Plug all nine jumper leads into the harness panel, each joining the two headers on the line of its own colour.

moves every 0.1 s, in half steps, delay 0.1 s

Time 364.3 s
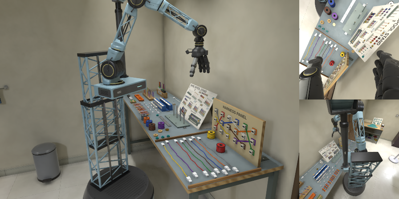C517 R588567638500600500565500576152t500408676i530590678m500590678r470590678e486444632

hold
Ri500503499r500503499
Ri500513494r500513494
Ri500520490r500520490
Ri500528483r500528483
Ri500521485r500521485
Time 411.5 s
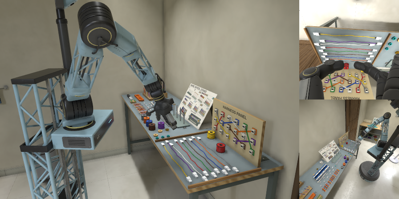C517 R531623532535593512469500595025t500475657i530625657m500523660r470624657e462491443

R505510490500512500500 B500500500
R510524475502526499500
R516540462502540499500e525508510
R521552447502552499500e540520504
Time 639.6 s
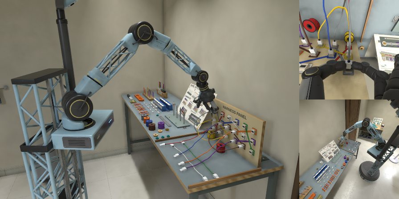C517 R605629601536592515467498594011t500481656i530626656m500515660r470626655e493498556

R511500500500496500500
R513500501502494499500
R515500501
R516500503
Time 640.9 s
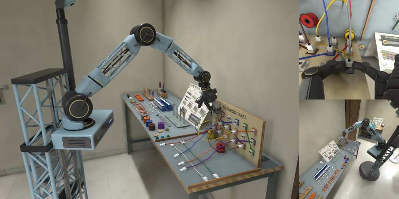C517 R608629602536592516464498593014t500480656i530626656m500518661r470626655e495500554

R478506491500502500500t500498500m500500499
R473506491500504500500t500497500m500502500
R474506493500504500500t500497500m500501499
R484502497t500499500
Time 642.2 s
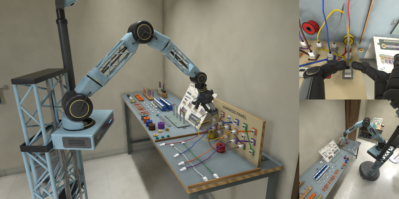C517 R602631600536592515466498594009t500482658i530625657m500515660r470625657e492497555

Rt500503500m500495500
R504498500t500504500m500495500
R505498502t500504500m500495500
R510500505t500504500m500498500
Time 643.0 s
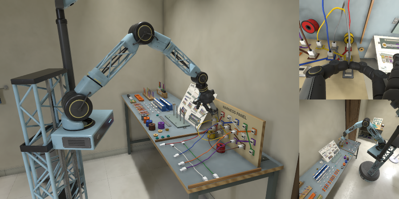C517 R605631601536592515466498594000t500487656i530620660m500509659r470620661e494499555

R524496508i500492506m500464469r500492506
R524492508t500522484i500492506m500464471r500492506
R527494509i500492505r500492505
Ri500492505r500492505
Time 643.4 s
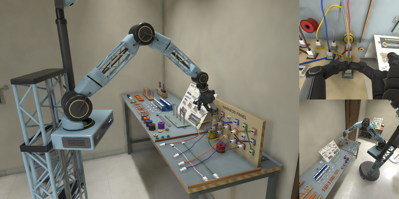C517 R605631601536592515466498594000t500488656i530611667m500508658r470611668e494500556

Ri500492505r500492505
Ri500492505r500492505
Ri500492505r500492505
Rt500522485i500493503m500465472r500494503
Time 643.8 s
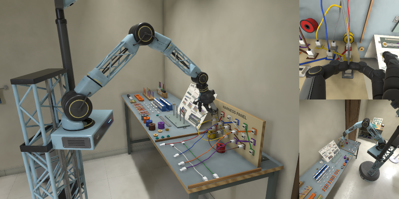C517 R605631601536592515466498594000t500488656i530602673m500508658r470602673e494500556

R517496505t500515490i500503498m500474481r500503498
R507500502t500500499i500516490m500496496r500515491
R502498499t500489502i500517489m500512502r500522485
R497494499t500487502i500519486m500515502r500520485
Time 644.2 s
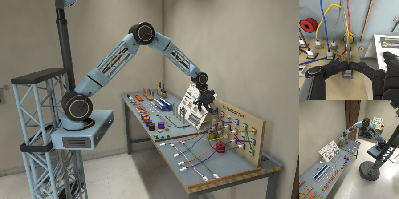C517 R605631601537592515466498594003t500485656i530611667m500511658r470612667e494499555

R492482496t500487502i500514490m500516502
R483468494499504503500m500507501
R468456488500522500500t500498500m500501500
R455454487500540500500t500501500e436460530
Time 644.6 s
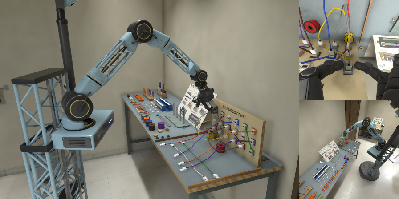C517 R602625599537592513472497596027t500473658i530625657m500524660r470624657e488494556

R449468489500550500500e440468535
R454488485500554500500e450482542
R458500486498554501500e451496557
R457500488498556501500
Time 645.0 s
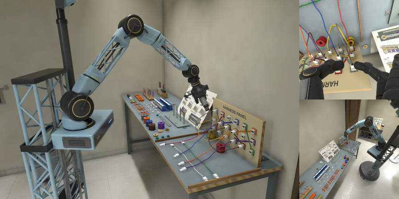C517 R592621596539592499509497600025t500475658i530625657m500523660r470624657e477490564

R455498487500558500500
R454500485499560498500
R451500482497566499500
R442502483498576501500
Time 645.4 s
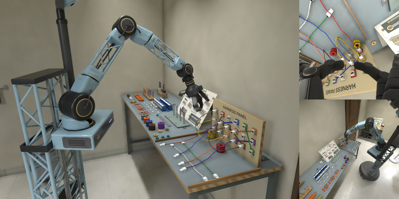C517 R583621593537592486545496589025t500475658i530625657m500523660r470624657e469490574

R437502481498584501500
R435500479497590499500
R435500479497592499500e470538564
R432500478498592501500e482538554
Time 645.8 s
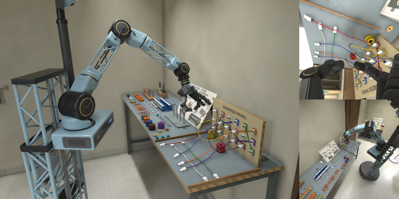C517 R568621588520592465592495539025t500475658i530625657m500523660r470624657e458497591

R432502476498592501500
R432504476498592501500
R432506476498592501500
R430512479499592503500
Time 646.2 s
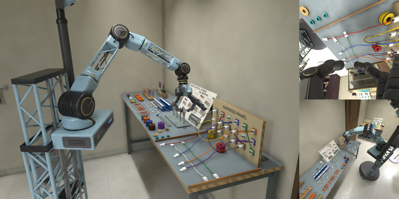C517 R555621584498592460598495482025t500475658i530625657m500523660r470624657e457502596

R432528476499590503500e514528516
R433552476499586503500
R435574479499582503500
R441586479499578503500
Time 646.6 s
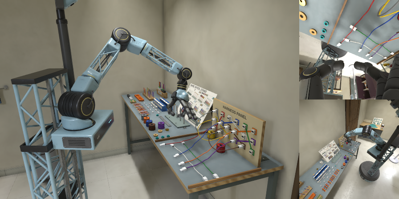C517 R538631579471591470562494422025t500475658i530625657m500523660r470624657e460508600

R446596480501572502500e533544515
R449606483501564502500
R456606484500556500500
R465598487500548500500
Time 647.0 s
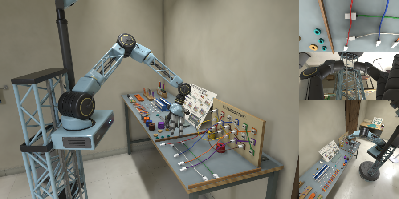C517 R527653576460591487519494402025t500475658i530625657m500523660r470624657e467518603

R471580490500536500500e529540509
R480556492500524500500
R488532496500514500500
hold
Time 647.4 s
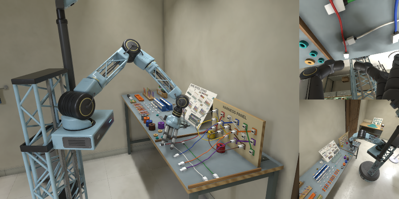C517 R523666575457590495499494400025t500475658i530625657m500523660r470624657e472525604

hold
R501498502501500497500
hold
hold
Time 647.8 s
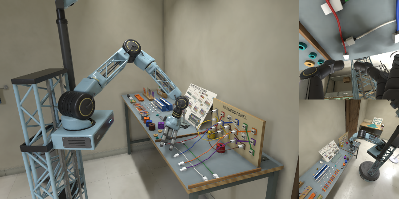C517 R523666575458591496498494400025t500475658i530625657m500523660r470624657e472524604

R496500501499512498500
R494500502499526496500
R492498503499542492500
R491498505498554490500e487482499
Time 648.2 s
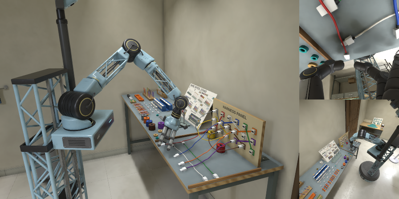C517 R522666576460591500485494401025t500475658i530625657m500523660r470624657e472523604

R491498505498548490500
R493500505498532494500
R498500501499516496500
hold
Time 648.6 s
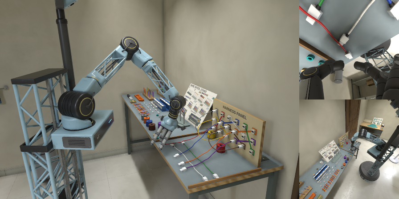C517 R521666577467594510456494410025t500475658i530625657m500523660r470624657e469520603

hold
hold
R500514500500502500500
R499530503
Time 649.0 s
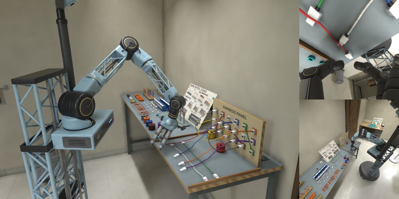C517 R521667577467594511455494411025t500475658i530625657m500523660r470624657e469520604

R499542503499502498500
R496544501e509532514
R496536501
R496526501
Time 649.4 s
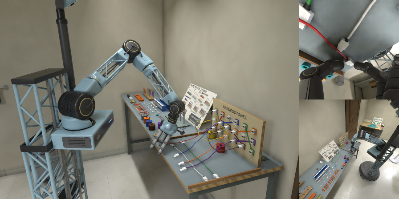C517 R520676578468594511454494411025t500475658i530625657m500523660r470624657e472526606

hold
Rm500499500
R499508498t500502500i500497502m500494497r500497503
Rt500505499i500493506m500489495r500495505
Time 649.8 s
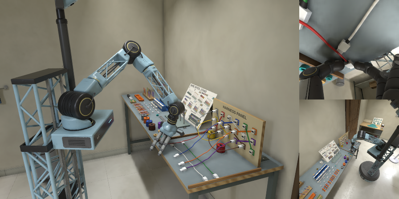C517 R520676578469594511454495411023t500476656i530625657m500522660r470624657e472526606

Rt500506499i500493506m500488495r500492506
Rt500504500i500492506m500494498r500492506
Rt500503501i500492506m500498500r500492506
Rt500502502i500492506m500499501r500492505
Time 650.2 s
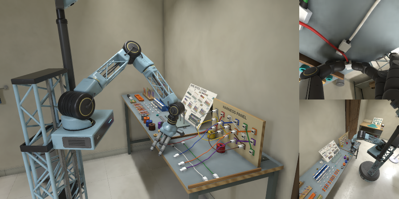C517 R520677578469594511454495411015t500478655i530616664m500516657r470616664e472527606

R497506497t500507499i500492505m500491497r500492505
R497510497t500515493m500478487r500492505
Rt500523487i500495503m500467475r500494504
Ri500493504m500467475r500493504
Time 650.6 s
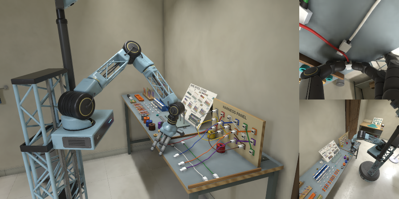C517 R520677578469594511454495411012t500480655i530607670m500515658r470606670e472527606

Rt500524487i500492505m500466475r500492504
Ri500492504r500493504
Ri500493504r500495503
Rm500465474r500496502
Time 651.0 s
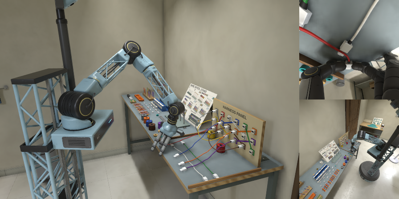C517 R520677578469594511453495412012t500480655i530604672m500515658r470597675e472527606

R497508497i500493504
R497506497
R497498497
R497486499
R498470501
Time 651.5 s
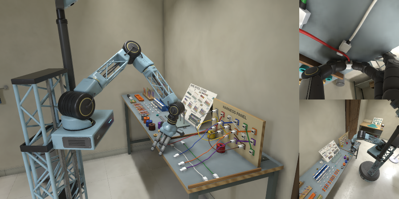C517 R520676578468594511453494412011t500481656i530600674m500516659r470595676e472526605

R500458500
R499456498t500521488i500497501m500467476r500498501e482474496
R499464498t500518490i500495502m500471480r500494502
R498476501t500515492i500493503m500475484r500492503
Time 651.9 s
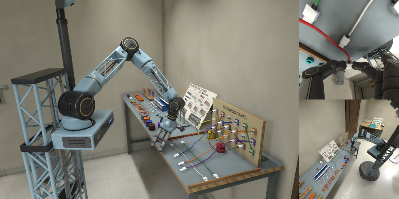C517 R520667578468594511454495411011t500481656i530595676m500516659r470592677e468520604

R500488500t500511494i500493503m500480488
Rt500510495i500497501m500483490r500499500
Ri500500499r500503499
R500500500i500503498r500505498
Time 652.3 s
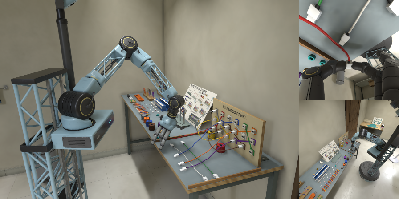C517 R520666578468594511454495411012t500481656i530590679m500516659r470588679e467519604

Ri500515493r500515493
Ri500524487r500524487
Ri500524486r500524486
Ri500521485r500521486
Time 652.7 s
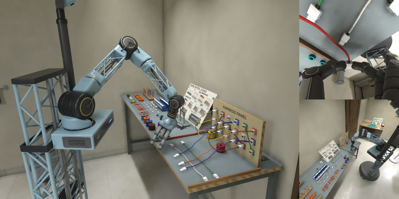C517 R520666578468594511454494411012t500481656i530608669m500516659r470607670e467519604

Ri500515488r500515488
hold
hold
Rr500502498
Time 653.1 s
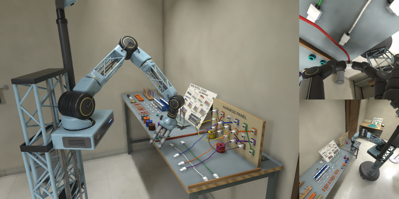C517 R520666578468594511454494411012t500481656i530626655m500516659r470625656e467519604

hold
hold
R509486501501492502500
R518468504502482506500
R533446509503468509500
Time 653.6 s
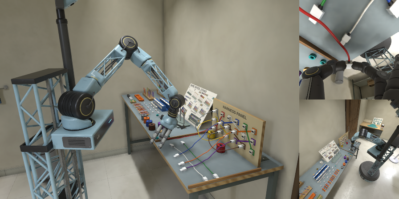C517 R522663578466594509459494409012t500481656i530626655m500516659r470626655e468518603

R545430511504454511500e512490485
R553422510504440511500e507492489
R554422508501430508500
R553426506500424504500
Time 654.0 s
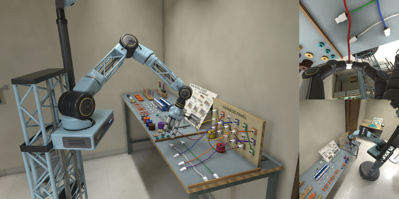C517 R532647580459591495500495400012t500481656i530626655m500516659r470626655e469516601

R551430507501420502500
R551432507501420502500e482484498
R551432507500420500500
R551438505498420501500
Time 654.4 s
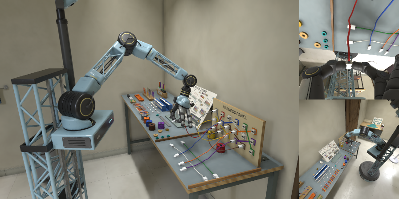C517 R543632580467591473555495417012t500481656i530626655m500516659r470626655e466512599

R553446504498420501500
R556456501500418500500
R556466501499418498500e478474491
R557476498499418498500e479474491
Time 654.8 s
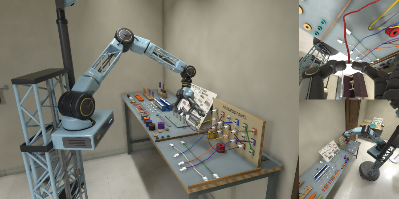C517 R555623580488591460593495462012t500481656i530626655m500516659r470626655e462506597

R559486497499418498500e486472484
R560492495500416500500e492466473
R559496493500416500500e496464465
R559496493501416497500e501460457
